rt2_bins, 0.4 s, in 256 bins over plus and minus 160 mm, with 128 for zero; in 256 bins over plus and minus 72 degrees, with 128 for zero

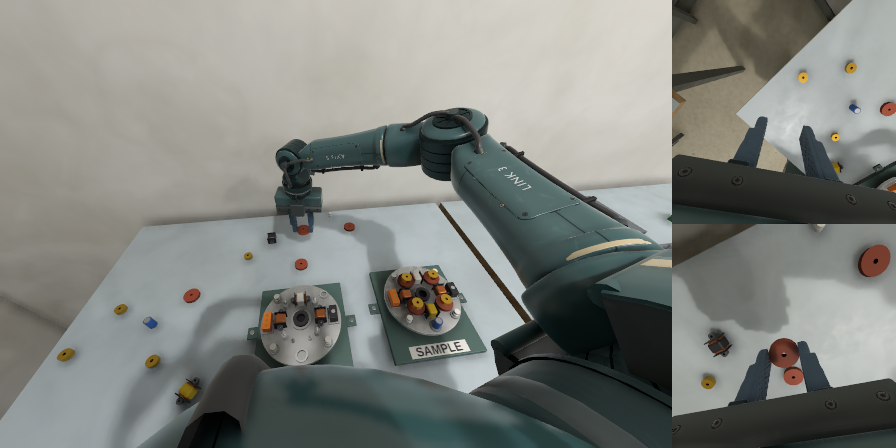R 562 -104 870, 1 0 -100, -37 -93 -1, 33. L 381 429 980, 0 0 -100, 36 -93 0, 40. Base. Camera 107 -29 1299, 69 -26 -68, -35 -94 0

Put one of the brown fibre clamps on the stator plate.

0 55 162 146 128 128 97 192 128 128 128 128 128 128 162 128 128 128
